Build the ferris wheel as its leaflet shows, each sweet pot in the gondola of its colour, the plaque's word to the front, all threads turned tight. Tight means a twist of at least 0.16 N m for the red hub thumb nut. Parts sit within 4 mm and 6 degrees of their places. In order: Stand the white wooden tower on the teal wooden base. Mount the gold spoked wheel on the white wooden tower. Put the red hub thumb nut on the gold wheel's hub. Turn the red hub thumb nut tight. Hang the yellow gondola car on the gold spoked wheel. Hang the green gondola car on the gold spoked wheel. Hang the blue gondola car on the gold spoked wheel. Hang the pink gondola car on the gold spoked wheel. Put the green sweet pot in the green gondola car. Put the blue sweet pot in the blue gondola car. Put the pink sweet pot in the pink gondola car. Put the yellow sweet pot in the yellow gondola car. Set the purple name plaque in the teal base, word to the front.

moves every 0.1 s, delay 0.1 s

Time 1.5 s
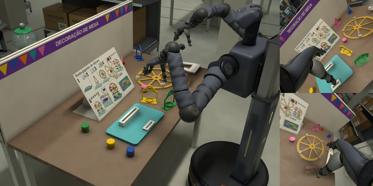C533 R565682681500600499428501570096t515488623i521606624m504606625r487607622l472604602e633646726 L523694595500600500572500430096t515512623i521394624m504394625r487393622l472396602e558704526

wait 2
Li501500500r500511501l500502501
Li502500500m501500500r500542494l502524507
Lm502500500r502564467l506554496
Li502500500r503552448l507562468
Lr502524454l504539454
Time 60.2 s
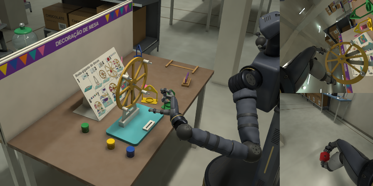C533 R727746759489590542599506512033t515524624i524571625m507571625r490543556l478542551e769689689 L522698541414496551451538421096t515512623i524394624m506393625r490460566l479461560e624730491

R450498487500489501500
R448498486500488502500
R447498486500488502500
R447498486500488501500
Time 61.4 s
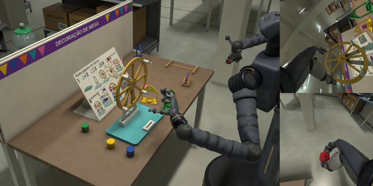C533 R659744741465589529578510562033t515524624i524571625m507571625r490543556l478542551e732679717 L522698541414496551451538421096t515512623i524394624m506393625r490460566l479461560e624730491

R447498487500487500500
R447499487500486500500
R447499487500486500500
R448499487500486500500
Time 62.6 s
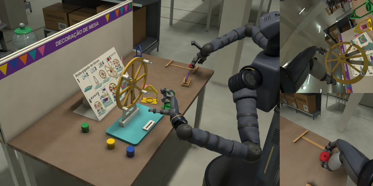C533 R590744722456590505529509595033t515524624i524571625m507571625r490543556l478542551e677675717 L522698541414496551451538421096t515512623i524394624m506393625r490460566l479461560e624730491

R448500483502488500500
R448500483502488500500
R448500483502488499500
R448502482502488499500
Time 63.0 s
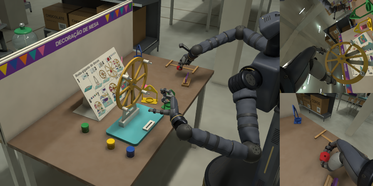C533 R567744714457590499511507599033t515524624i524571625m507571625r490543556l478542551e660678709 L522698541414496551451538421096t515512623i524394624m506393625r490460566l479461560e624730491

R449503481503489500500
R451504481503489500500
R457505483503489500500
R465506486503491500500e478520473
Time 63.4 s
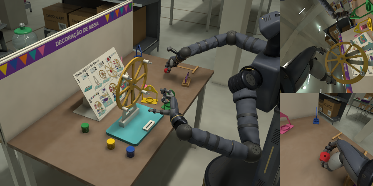C533 R544746706459591494494504600033t515524624i524571625m507571625r490543556l478542551e643682696 L522698541414496551451538421096t515512623i524394624m506393625r490460566l479461560e624730491

R476508491502493501500e487523482
R486509495502495501500e493520489
R493507499502497501500e496514494
R497505499501498500500e499509497
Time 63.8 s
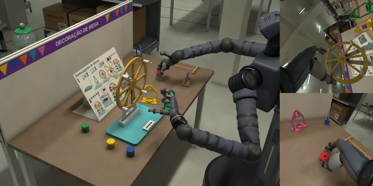C533 R533749701460591492483501598033t515524624i524571625m507571625r490543556l478542551e636691687 L522698541414496551451538421096t515512623i524394624m506393625r490460566l479461560e624730491

R500503500t503519495m499491497
hold
R500500501500500501500
hold
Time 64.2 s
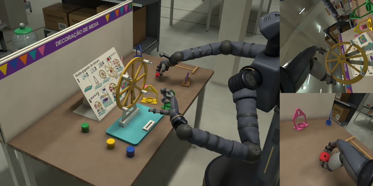C533 R532750700460591492481500598033t516524624i524571625m506571625r490543556l478542551e636693686 L522698541414496551451538421096t515512623i524394624m506393625r490460566l479461560e624730491

hold
hold
R501505500499500499500
R501510500499500498500e499509496
R500513499e499513495
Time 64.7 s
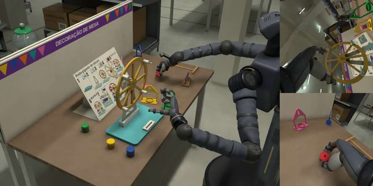C533 R532751701460591492481500598033t516524624i524571625m506571625r490543556l478542551e636693686 L522698541414496551451538421096t515512623i524394624m506393625r490460566l479461560e624730491

R500514500e500511496
R500511500e500509497
R500508500
R500505500t501519495
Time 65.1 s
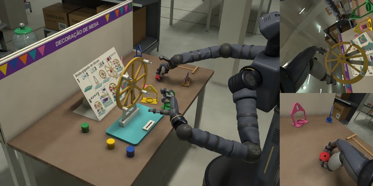C533 R532757701461592491481501598033t516524624i524571625m506571625r490543556l478542551e636698684 L522698541414496551451538421096t515512623i524394624m506393625r490460566l479461560e624730491

hold
hold
hold
hold
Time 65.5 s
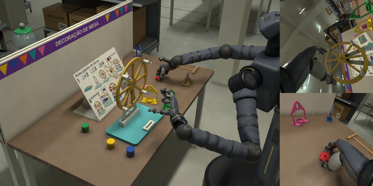C533 R532758701461592491481501598033t516524624i524571625m506571625r490543556l478542551e636699684 L522698541414496551451538421096t515512623i524394624m506393625r490460566l479461560e624730491

hold
hold
hold
Rt500519495
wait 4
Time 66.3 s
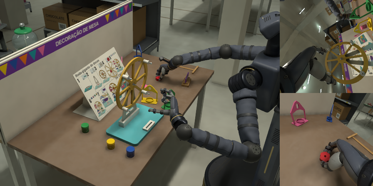C533 R532758701461592491481501598033t515524624i524571625m506571625r490543556l478542551e636699684 L522698541414496551451538421096t515512623i524394624m506393625r490460566l479461560e624730491

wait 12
Rt501510498i499494499m500496499 L500498507496500499500t500491502i500510502m500506501e497499499
Rt499500500i500499500m500499500 L500496514492500497500e494495497
Rt500499500i500502500m500501500 L500494520488500496500m500506500
R501498500t500498500i500503500m500503500 L500493524486500495500i500502500m501504500
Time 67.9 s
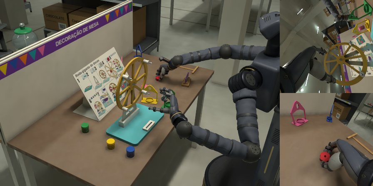C533 R532758701461592491481501598034t514523624i524571626m506571625r490543556l478542551e636699684 L521697544414501551452534419092t515506624i524401626m506398626r490460566l479461560e623729490

R504492500t500497500i500504500m500504500 L500493528484501493500t499500500i500499500m501499500
R507485502t500493500i500507500m500507500r500499502l500499501 L500493530484501492500t500494501i500502500m500502500r500500499l500500499
R508482503i500505500m500505500r500496504l501498505 L500494532484501491500t500499500i500500499m500503500r501500500l501500500
R509481502499500500500t501495500r500499505l500499503 L501495533484502490500t500494501i500503500r500500499l500500499
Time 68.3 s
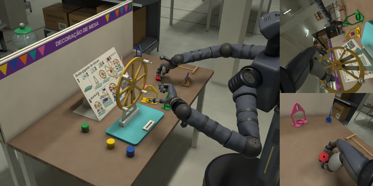C533 R534755701461592492481501598042t514519624i524576626m506576625r490543556l478542551e637697687 L521695555416521550454520414086t515503625i524403626m507400626r490460566l479461560e617714483

R515482500498501500500t501498500r500497505l501498505 L502496535485502488500t500487501i500506501m500507500r500500497l500500498
R522483499497504501500r500500506l501499504 L502497537487501487500t500503499i500499500m500501500r499500500l500500501
R533486497496505501500 L504500539488501486500t500506499m500499500r500500501l500500501e462457506
R542487495496505501500 L505502541490501485500e459463511
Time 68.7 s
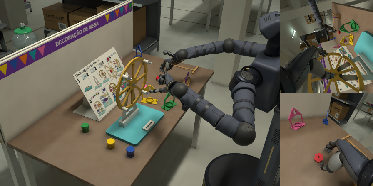C533 R540747701460591490483503599050t515514624i524579626m506579625r490540563l479539557e643693695 L522695570423546544454508412071t515494626i524408626m506406625r490460564l479461558e604693480

R548487494496505502500r500500502l500500502 L506505544492500484500
R549487492496505502500 L506508546493499484500
R549486490496504501500 L507512547495498483500
R547484489497503500500 L507514549497496482500
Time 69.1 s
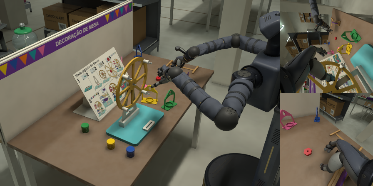C533 R557742699457590489490507599050t515514624i524579626m506579625r490540566l479539559e658690708 L524697586435566538455507411084t515503625i524404625m506403625r490460566l479461559e585680487

R546485487498503500500 L508516549499493482500
R543487485 L509518549500492483500
R537492485499501500500 L509519549501490485500
R530496486 L508520548502489486500
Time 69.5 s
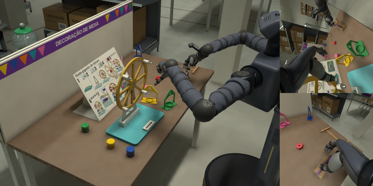C533 R579734693455589488495510599050t515514624i524579626m506579625r490540566l479539560e671686715 L528706610454584530466515407084t515503625i524404625m506403625r490460566l479461559e566681501

R521499489 L507521547502487487500
R514499493 L507522547502486487500
R509500496 L507521547503485488500
R505500498 L506521545502485489500
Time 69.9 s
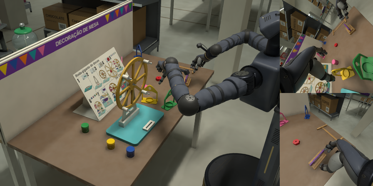C533 R589733688455588488495511599050t515514624i524579626m506579625r490540566l479539560e676686717 L532715630467591525487522403084t515503625i524404625m506403625r490460566l479461559e553686517

L505520544501484490500
R501500499 L503520544501484491500
L502519544501483492500
R500500500 L502519543500483492500e492512549
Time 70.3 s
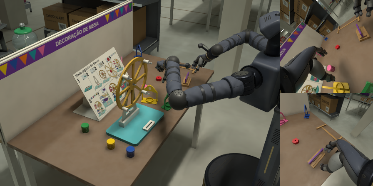C533 R591733688455589488495511599050t515514624i524579626m506579625r490540566l479539560e676686717 L534724650477595521513524404084t515503625i524404625m506403625r490460566l479461559e546693537

L501518542500483493500
L500516542499482493500
L499516542498482493500
L497515541498483494500
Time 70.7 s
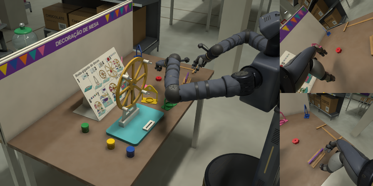C533 R591733688455589488495511599050t515514624i524579626m506579625r490540566l479539560e676686717 L535732669484598515540520411084t515503625i524404625m506403625r490460566l479461560e543699559

L496515540498483494500
L495514539497482494500
L494512538496482494500
L494511535496483495500e519495550
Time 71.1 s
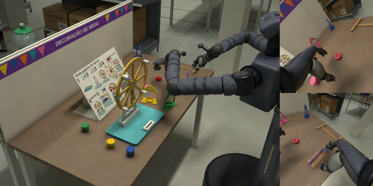C533 R591733688455589488495511599050t515514624i524579626m506579625r490540566l479539560e676686717 L534739686492599509563512424084t515503625i524404625m506403625r490460566l479461560e548702582

L494510528496486496500
L494508521497488497500
L495507512498491498500
L496504506498494499500
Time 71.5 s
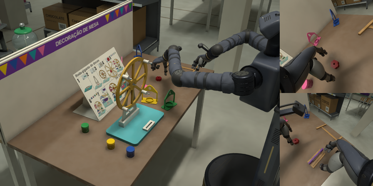C533 R591733688455589488495511599050t515514624i524579626m506579625r490540566l479539560e676686717 L533744699499600502579502439084t515503625i524404625m506403625r490460566l479461560e556701601

L498503503499496500500
L499502501500498500500
L499502500
hold
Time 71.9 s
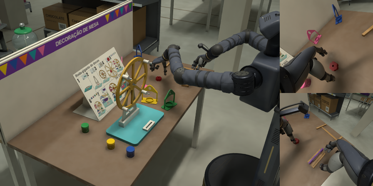C533 R591733688455589488495511599050t515514624i524579626m506579625r490540566l479539560e676686717 L532745701500600500583500444084t515503625i524404625m506403625r490460566l479461560e558701606

L500500500
hold
L501501500t500497500i500505500m500504500
L500506500t500489500i500513500m500512500
L500512499499499500500
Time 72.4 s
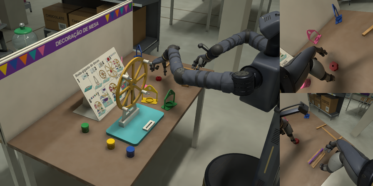C533 R591733688455589488495511599050t515514624i524579626m506579625r490540566l479539560e676686717 L532746701500600500583500444080t515501625i524406625m506405625r490460566l479461560e558701606

L500517499t500490500i500512500m500512500
L501520500t500490500i500512500m500512500
L500519499t500490500i500512500m500512500
L500515499t500490500i500512500m500512500
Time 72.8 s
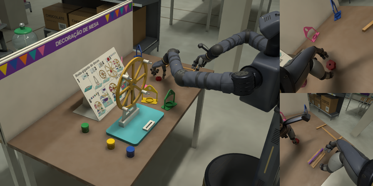C533 R591733688455589488495511599050t515514624i524579626m506579625r490540566l479539560e676686717 L532754701500600499583500445051t515488625i524423625m506421626r490460566l479461560e560704606

L500509500t500491500i500505500m500506500
L500505500t500490500i500505500m500506500
Lt500498499i500502499m500502499
Lt501491498i499506499m500505498r500500498l500500498
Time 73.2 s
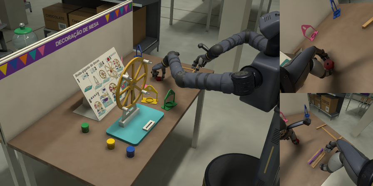C533 R591733688455589488495511599050t515514624i524579626m506579625r490540566l479539560e676686717 L532757700500600500583500445035t515480625i524430626m506430626r490460566l479461560e560706606

Lt502484496i498510498m500508497r500500497l501500497
Lt502482496i499510498
L500499500t502480495i499512497m499510497r500500497l501499497
L500491500t501483497i499511498m499509498r500500497
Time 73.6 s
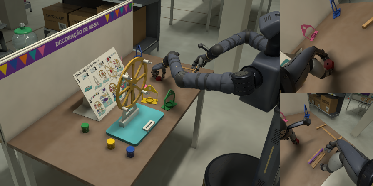C533 R591733688455589488495511599050t515514624i524579626m506579625r490540566l479539560e676686717 L532757700500600500583500445033t515479624i524431625m507432625r490460563l479461557e560706606

L500481500t501487497i499509498m500507498l500500498
L500475500r500500497l500500498
L500475499501499500500t501486497m500506498l500500498e494485499
L501475495502499502500t501485497r500499497l500499498e491488492
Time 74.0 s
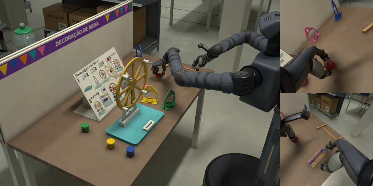C533 R591733688455589488495511599050t515514624i524579626m506579625r490540566l479539560e676686717 L532749700500600500583500445033t515480624i524432625m507433625r490460560l479460554e559704606

L501474489504499506500
L500474478507499510500
L500475467509499513500t502484497r500499498l500499498
L500477459510498514500t502482497i498510498m500507498
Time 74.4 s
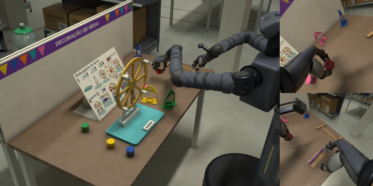C533 R591733688455588488495511599050t515514624i524579626m506579625r490540566l479539560e677686717 L531738694488599508584514447033t515480624i524432625m506433625r490459558l479459552e554700598

L500480455511497515500t502480495i498511497m500508497r499499499
L500483454511497515500t502479495m500509497r499498499
L500485453510497514500e489500452
L500487453510496514500
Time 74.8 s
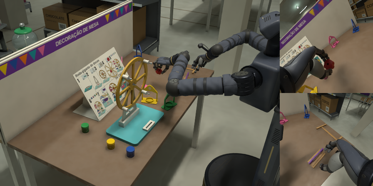C533 R591733688455589488495511599050t515514624i524579626m506579625r490540566l479539560e677686717 L531729675466591523579541455032t515480624i524432626m506433625r490457556l478458551e546702577

L499488452511495514500
L499489452511495514500
L498490452511495514500
L498490452512495514500e504500456
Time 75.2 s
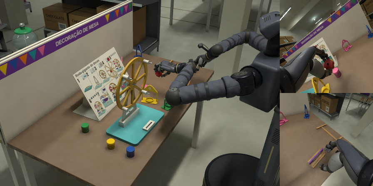C533 R591733688455589488495511599050t515514624i524579626m506579625r490540566l479539560e677686717 L530723655446577534571563468032t515480624i524432626m506433625r490457556l478458551e544703557

L497491451512494513500
L496491450512494512500
L496492450513493512500
L495491449514493512500
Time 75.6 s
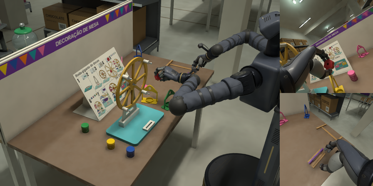C533 R591733688455589488495511599050t515514624i524579626m506579625r490540566l479539560e677686717 L528718634430558541559580487032t515480624i524432626m506433625r490457556l478458551e547703538

L493491449514494511500
L492491448514494510500
L491490448514494509500
L489489449515495508500
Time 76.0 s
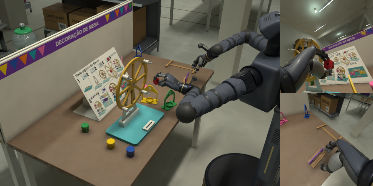C533 R591733688455589488495511599050t515514624i524579626m506579625r490540566l479539560e677686717 L525713612419537545546588510032t515480624i524432626m506433625r490457556l478458551e554699519

L488489449515496508500
L486488450515497507500
L484486451515498505500t501486497i499509497m500506498
L481485453515499504500
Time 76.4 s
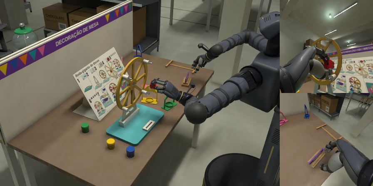C533 R591733688455589488495511599050t515514624i524579626m506579625r490540566l479539560e677686717 L521708592414520546536589529032t515480624i524432626m506433625r490457556l478458551e562689505

L478485457515500504500i499509498
L477487465513501504500i499508498e516485485
L478489475510501503500
L481491486507501502500
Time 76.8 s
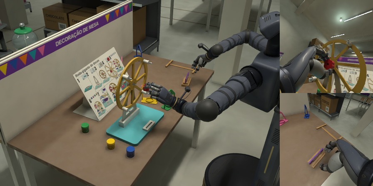C533 R591733688455589488495511599050t515514624i524579626m506579625r490540566l479539560e677686717 L510700573413502550530582549033t515480624i524432625m507433625r490457556l478458551e571679497

L485495495505501501500
L490497500
L494499501501500500500
hold
